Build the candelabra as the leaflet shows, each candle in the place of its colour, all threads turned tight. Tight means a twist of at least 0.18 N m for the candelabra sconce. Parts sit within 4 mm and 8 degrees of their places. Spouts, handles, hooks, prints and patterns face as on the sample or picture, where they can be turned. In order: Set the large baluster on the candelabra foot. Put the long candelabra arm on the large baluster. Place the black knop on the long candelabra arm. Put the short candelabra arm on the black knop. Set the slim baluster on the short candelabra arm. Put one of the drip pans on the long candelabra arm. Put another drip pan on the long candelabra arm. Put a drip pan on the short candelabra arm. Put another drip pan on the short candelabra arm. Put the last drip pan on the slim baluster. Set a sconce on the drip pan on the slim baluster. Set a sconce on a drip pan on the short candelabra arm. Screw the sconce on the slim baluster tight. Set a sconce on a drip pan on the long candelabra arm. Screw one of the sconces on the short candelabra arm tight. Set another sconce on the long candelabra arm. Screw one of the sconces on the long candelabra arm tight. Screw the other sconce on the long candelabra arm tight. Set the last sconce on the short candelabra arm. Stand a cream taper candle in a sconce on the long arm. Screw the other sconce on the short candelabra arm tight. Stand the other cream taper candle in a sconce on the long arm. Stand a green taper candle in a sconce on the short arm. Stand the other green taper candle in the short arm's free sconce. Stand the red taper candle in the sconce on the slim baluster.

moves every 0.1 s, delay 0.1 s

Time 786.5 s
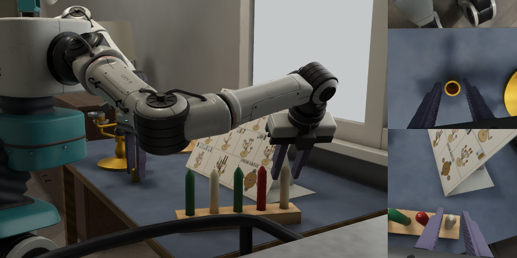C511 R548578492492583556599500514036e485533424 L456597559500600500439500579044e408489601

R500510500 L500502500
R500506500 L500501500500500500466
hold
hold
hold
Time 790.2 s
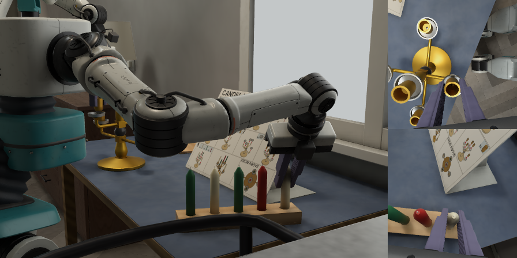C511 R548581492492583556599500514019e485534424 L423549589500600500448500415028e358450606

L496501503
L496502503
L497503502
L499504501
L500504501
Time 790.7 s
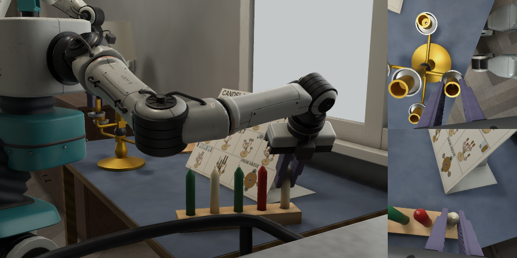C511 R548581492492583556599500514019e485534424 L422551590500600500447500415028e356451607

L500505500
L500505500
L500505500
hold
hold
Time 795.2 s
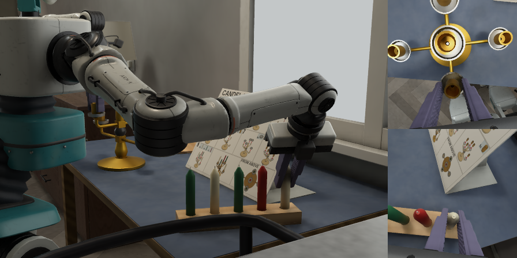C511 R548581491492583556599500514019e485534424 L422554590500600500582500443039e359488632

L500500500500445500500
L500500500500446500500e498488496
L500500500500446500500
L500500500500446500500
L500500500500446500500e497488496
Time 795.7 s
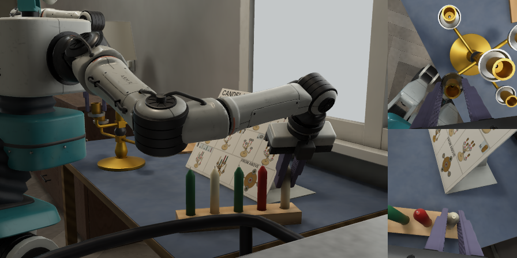C511 R548581491492583556599500514019e485534424 L422554590500600500591500542039e358482630

L500500500500445500500
L500500500500445500500
L500500500500446500500e497486494
L500500500500446499500
L500500500500446500500
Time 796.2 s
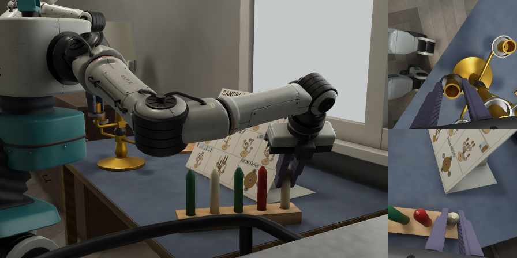C511 R548581492492583556599500514019e485534424 L422554590500600500509500600039e357474626

L500500500500446500500e499485492
L501500500500446500500
L500500499500446500500
L500500500500445500500
L500499500500446500500e499482488
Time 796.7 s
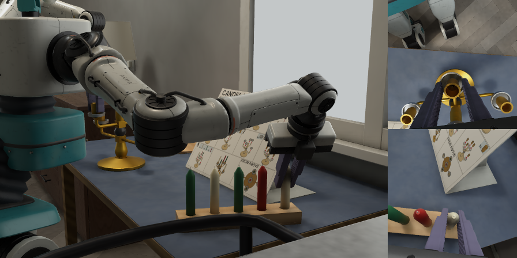C511 R548581492492583556599500514019e485534424 L422554590500600500419500558039e356467622

L500500500500446500500
L500500500500446500500
L500500500500446500500
L500500500500446500500e502481482
L500500500500447501500
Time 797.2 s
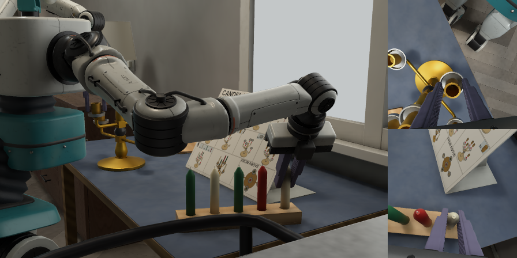C511 R548581492492583556599500514019e485534424 L422554590500600500409500459039e357457614

L500499500500454501500
L500500500500464500461
L500500500500478500500
L500500500500490500500
L500500500500496500500
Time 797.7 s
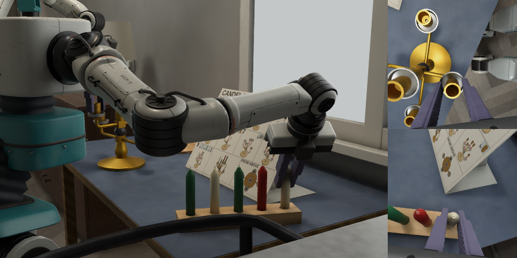C511 R548581491492583556599500514019e485534424 L422554590500600500454500411039e358451608

L500500500
hold
hold
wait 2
L500500500500515500500
L500500500500531500500
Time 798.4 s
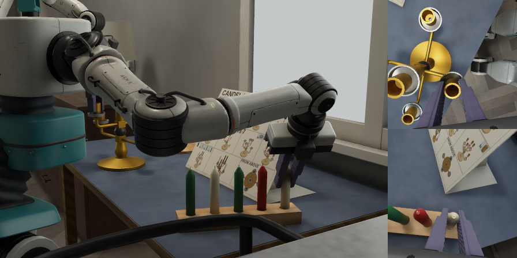C511 R548581491492583556599500514019e485534424 L422554590500600500448500415029e358452609

L500500500500543500500
L500500500500551500500
L500500500500554500500
L500500500500554500500
L500500500499554500500
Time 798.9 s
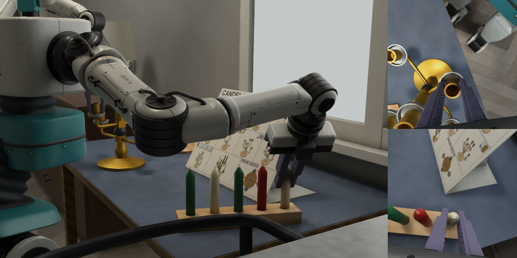C511 R548581492492583556599500514019e485534424 L422554590500600501400500492029e357461618

L500500500499554500500e498516512
L500500500500554500500
L500500500500554500500
L500500500500554500500
L500500500500555500500e500514509
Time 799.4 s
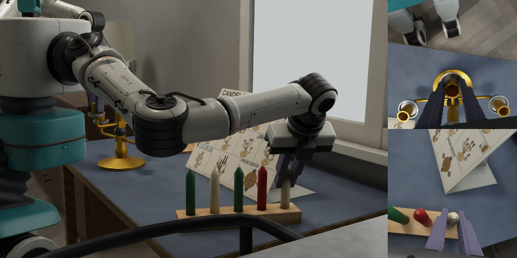C511 R548581492492583556599500514019e485534424 L422554590500600500443500582029e357470624

L500500500499555500500
L500500500499554500500
L500500500500554500500e501512506
L500500500500554500500
L500500500500554500500
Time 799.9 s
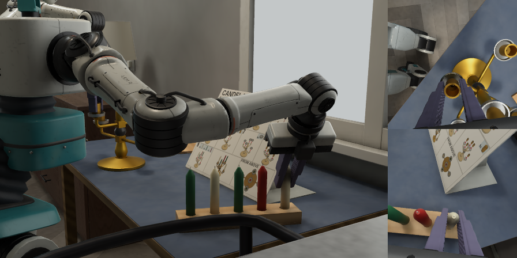C511 R548581491492583556599500514019e485534424 L422554590500600500542500591029e357478628

L500500500500555500500e501511505
L500500500500555500500
L500500500500554500500
L500500500500554500500e501511504
L500500500500554500500
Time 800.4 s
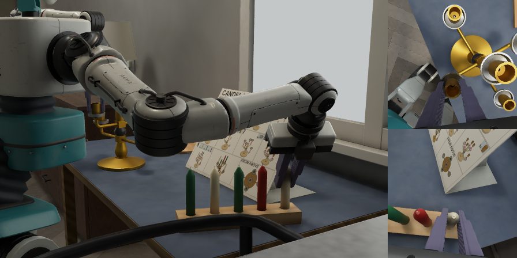C511 R548581492492583556599500514019e485534424 L422554590500600500600500510029e358485631

L500500500500555500500
L500500500500555500500e502510503
L500500500500554500500
L500500500500554500500
L500500500500555500500e503509501
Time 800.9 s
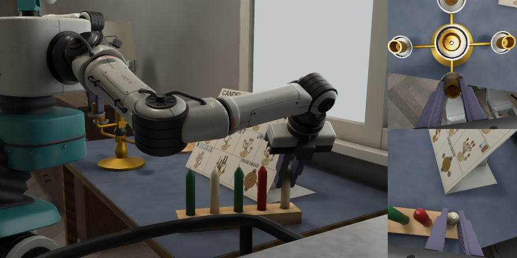C511 R548581492492583556599500514019e485533424 L422554590500600500558500419029e359491632

L500500500500553500500
L500500500500546500500
L500500500500537500510
L500500500500523500500
hold
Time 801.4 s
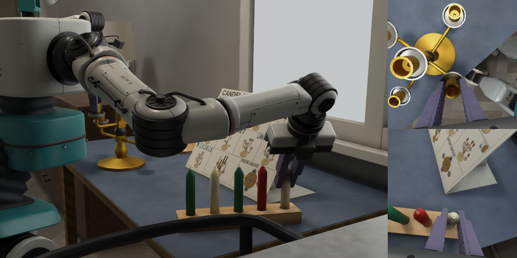C511 R548581492492583556599500514019e485534424 L422554590500600500486500401031e360495633

L500500500500489500500e500493498
L500500500500471501500
L500500500500458500500
L500500500500450500500
L500500500500446500500
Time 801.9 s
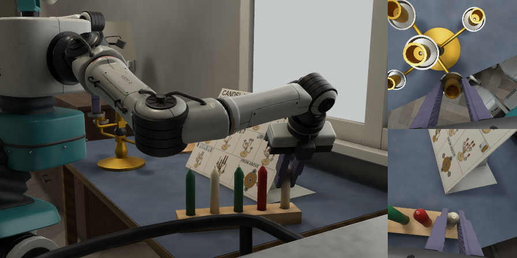C511 R548581492492583556599500514019e485534424 L422554590500600500542500409039e360492633

L500500500500445500500e497487497
L500500500500446500500
L500500500500446500500
L500500500500446500500
L500500500500446500500e497489497
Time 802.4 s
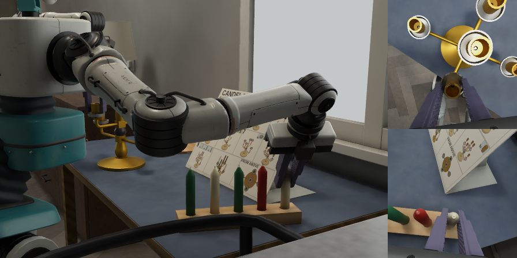C511 R548581492492583556599500514019e485534424 L422554590500600500600500491039e359486631

L500500500500445500500
L501499500500445500500e497487496
L500500500500446500500
L500500500500446499500
L500500500500446499500e497487495
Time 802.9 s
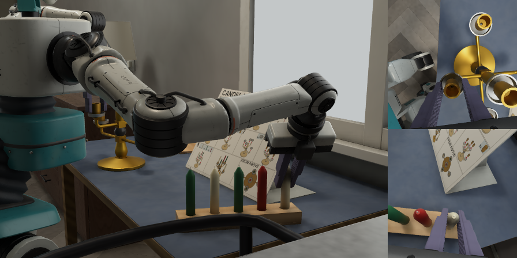C511 R548581492492583556599500514019e485534424 L422554590500600500558500581039e358480629

L500500500500446500500
L500500499500446500500
L500500500500445500500e498486492
L500500500500446500500
L500500500500446500500
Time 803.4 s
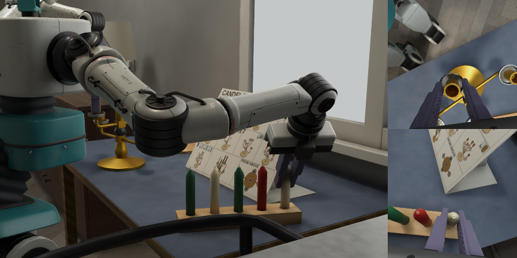C511 R548581492492583556599500514019e485534424 L422554590500600500459500591039e357472625

L500500500500446500500e499484491
L500500500500446500500
L500499500500446500500
L500500500500445500500
L500500500500445500500e501482486
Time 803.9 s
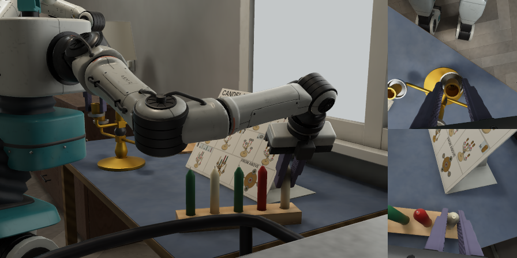C511 R548581492492583556599500514019e485534424 L422554590500600500401500510039e356464620

L500500500500446500500
L500500500500446500500
L500500500500447500500
L500500499500455500500
L500500499500464500461
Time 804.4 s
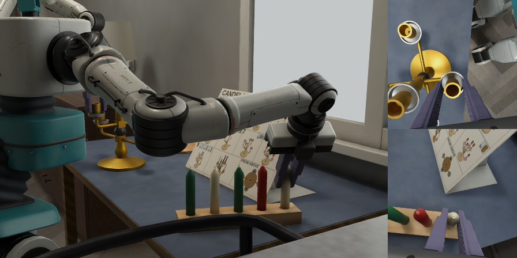C511 R548581492492583556599500514019e485534424 L422554590500600500437500423039e357454612

L500500500500477500500
L500499501500490500500
L500500500500497500500
hold
hold
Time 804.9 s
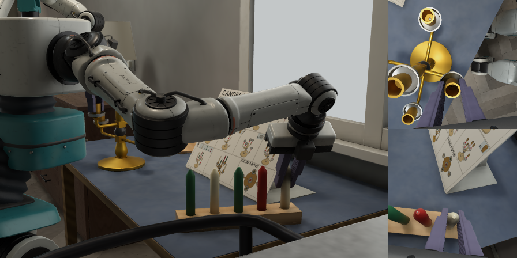C511 R548581492492583556599500514019e485534424 L422554590500600500455500411028e357452609

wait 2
L501500500500516500500
L501500500500532500500
L501500500500543500500
L501500500500551500500
L500500500500554500500e499516514
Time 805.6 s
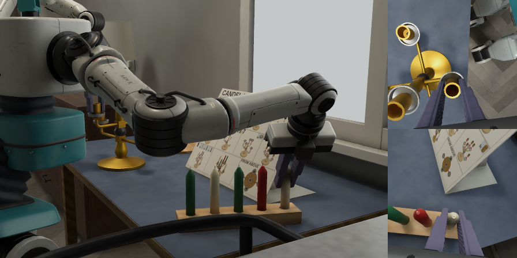C511 R548581492492583556599500514019e485534424 L422554590500600500411500454028e357459615

L500500500500554500500
L500500500500554500500
L500500500500555500500
L500500499500555501500
L500500500500554501500e501514509
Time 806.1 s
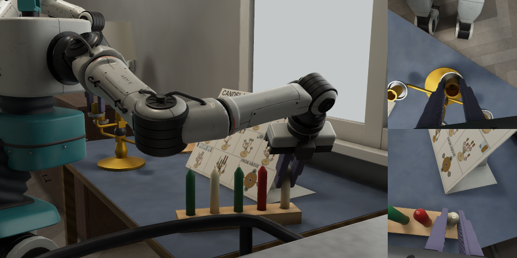C511 R548581492492583556599500514019e485534424 L422554590500600501416500553028e357468623

L500500500499554500500
L500500500500554500500
L500500500500554500500e501512507
L500500500500555500500
L500500500500555500500
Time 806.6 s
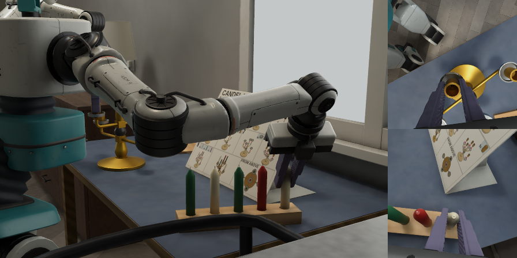C511 R548581492492583556599500514019e485534424 L422554590500600500503500600028e357475627

L499500500500554500500
L499500500500554500500e501511505
L500500500500554500500
L500500501500554500500
L500500501500555500500e502511503
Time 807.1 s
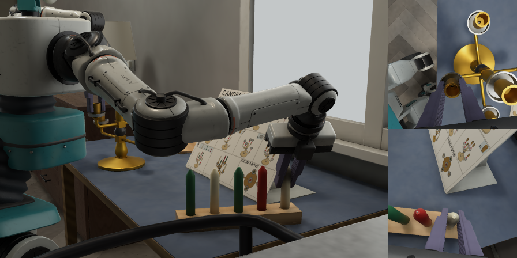C511 R548581491492583556599500514019e485534424 L422554590500600500588500548028e358483630

L500500501500555500500
L500500501500554500500
L500500501500554500500e502510503
L500500501500554500500
L500500501500554500500
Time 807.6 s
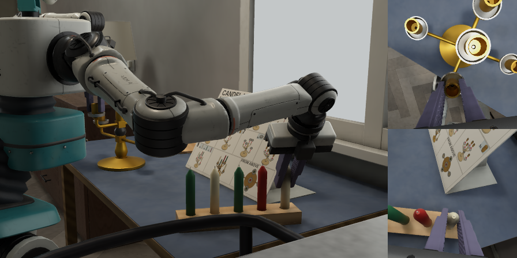C511 R548581491492583556599500514019e485534424 L422554590500600500585500448028e359489632

L500500501500555500500e502509502
L501500501500555500500
L501500501500553500500
L501500500500546500500
L501500500500537500511e501504501
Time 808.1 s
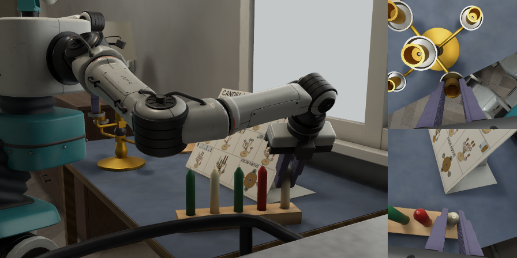C511 R548581491492583556599500514019e485534424 L421554590500600500503500400028e360495633

L501500500500524500500
hold
L500500500500486500500
L500500500500466500500
L500500500500454500500
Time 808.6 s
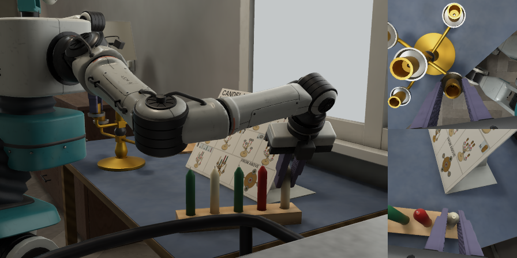C511 R548581492492583556599500514019e485534424 L422554590500600500507500400039e360494633

L500501500500448500500e497489498
L500501500500446500500
L500500500500446500500
L500499500500446500500e497490498
L500500500500445500500
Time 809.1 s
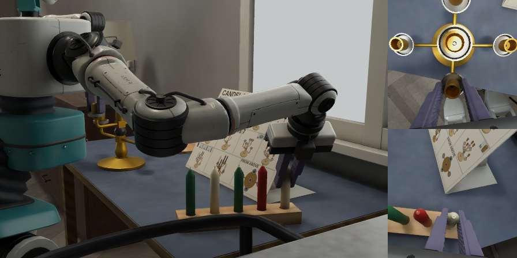C511 R548581492492583556599500514019e485534424 L422554590500600500589500454039e359489632

L500500499500445500500e497488497
L500500499500446500500
L500500500500446500500
L500500500500446500500e497488496
L500500500500446500500
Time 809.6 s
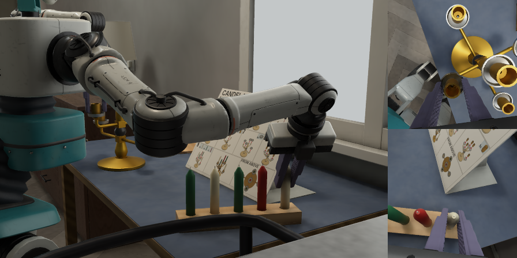C511 R548581492492583556599500514019e485534424 L422554590500600500585500553039e358482630

L500499500500446499500
L500500500500445500500e497486495
L500500500500445500500
L501500500500446500500
L500500500500446500500
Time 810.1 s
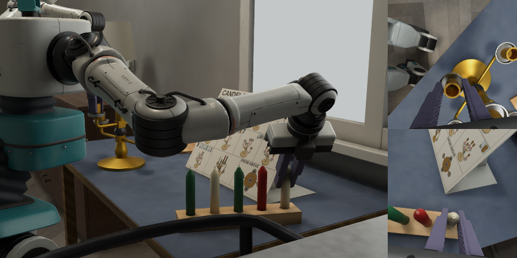C511 R548581492492583556599500514019e485534424 L422554590500600500496500600039e357476627

L500500500500446500500e498485492
L500500500500446500500
L500500500500446500500
L500500500500446500500
L500500500500446500500e500482488
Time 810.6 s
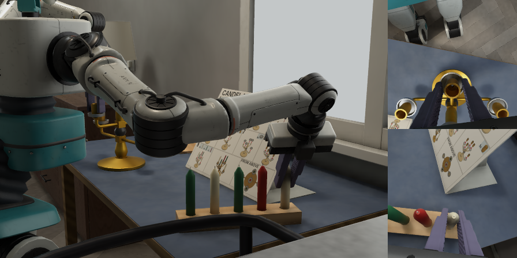C511 R548581492492583556599500514019e485534424 L422554590500600500412500547039e356468623

L500499500500445500500
L500499500500445500500
L500500500500447500500
L500500500500452501500
L500500500500459501461
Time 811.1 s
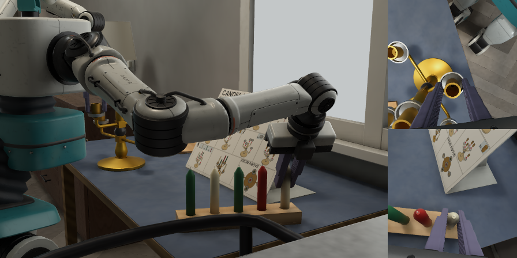C511 R548581492492583556599500514019e485534424 L422554590500600500413500451039e357459616

L500500500500473500500
L500500500500488500500
L500500500500496500500
hold
hold
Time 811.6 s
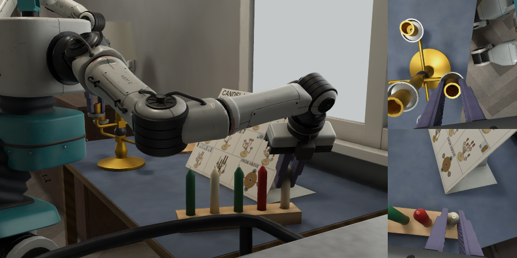C511 R548581492492583556599500514019e485534424 L422554590500600500429500430028e357457613

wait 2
L500500500500522500500
L500500500500543500500
L500500500500551500500e499514513
L500500500500554500500
L500500500500554500500
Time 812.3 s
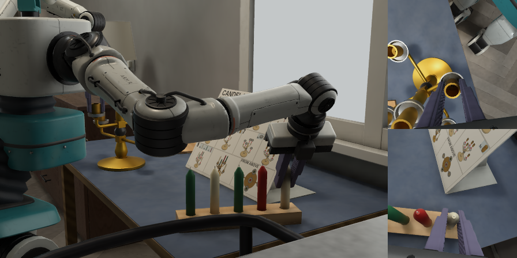C511 R548581492492583556599500514019e485534424 L422554590500600500401500485028e357463619

L500500500499554500500
L500500500499554500500e499515510
L500500500500554500500
L500500500500555500500
L500500500500555500500
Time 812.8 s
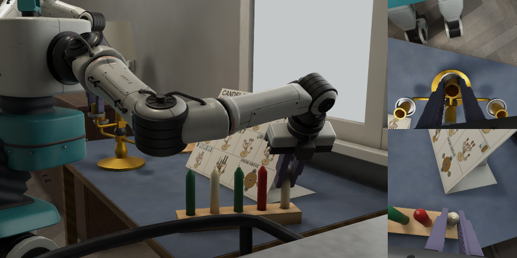C511 R548581492492582556599500514019e485534424 L422554590500600500437500578028e357472625

L500500500500554500500e500513507
L500500500499554500500
L500500500499554500500
L500500500500554500500e501511505
L500500500500555500500
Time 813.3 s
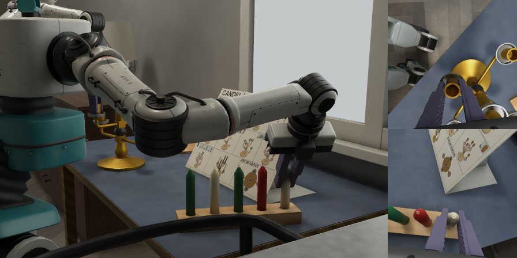C511 R548581492492583556599500514019e485534424 L422554590500600500535500593028e358479628

L500500500500554500500
L500500500500552500500e502511504
L500500500500549500500
L500500500500540500500
L500500500500531500500
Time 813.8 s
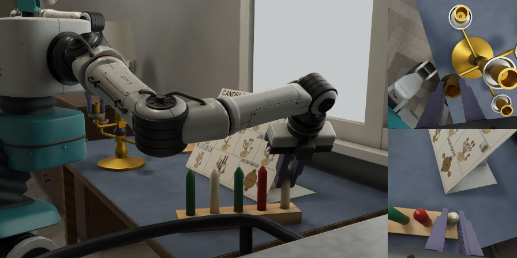C511 R548581492492583556599500514019e485534424 L422554590500600500597500523028e358485631

L500500500500527500500e501503501
L500500500500526500500
L500500500500526500500
L500500500500525500500
L500500500500519500500
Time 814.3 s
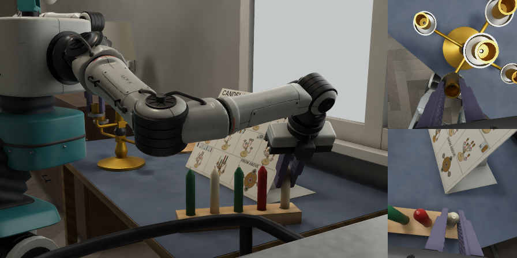C511 R548581492492583556599500514019e485534424 L422554590500600500596500473028e359488632

L500500500500491500500
hold
hold
hold
hold
L500500500500504500500
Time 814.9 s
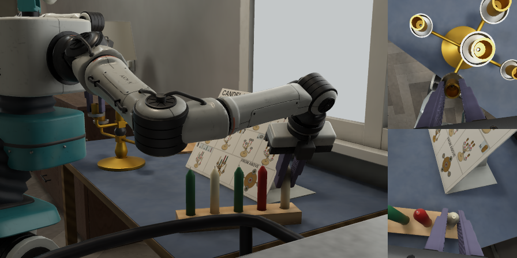C511 R548581492492583556599500514019e485534424 L422554590500600500597500475028e359488632

L500500500499508501500
hold
L500500500500503500500
hold
hold
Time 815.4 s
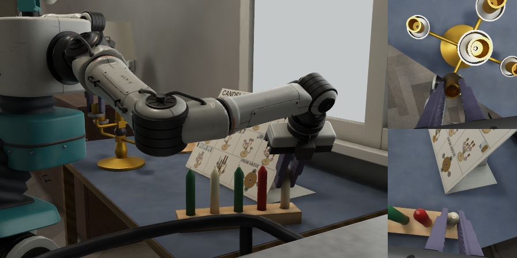C511 R548581492492583556599500514019e485534424 L422554590500600500595500470028e359489632

L500500500500502500516
hold
hold
hold
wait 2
L500497500
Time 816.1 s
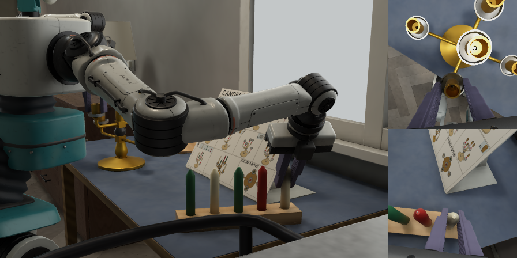C511 R548581492492583556599500514019e485534424 L422554590500600500595500468044e359489632

L500492500
L500487500
L501484500
L502481502500499500500
L506477505500497500500e501486495
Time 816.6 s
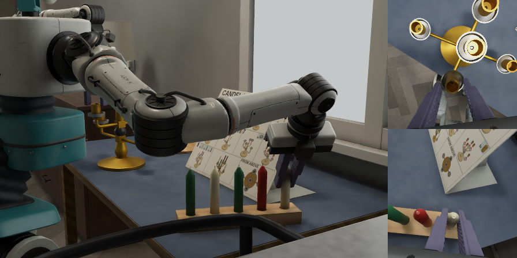C511 R548581492492583556599500514019e485534424 L422547591500600500595500469044e359486631

L512473509500493500500
L518469516500489500500
L522472519500487500500
L523479519500488500500
L520489517501491500500
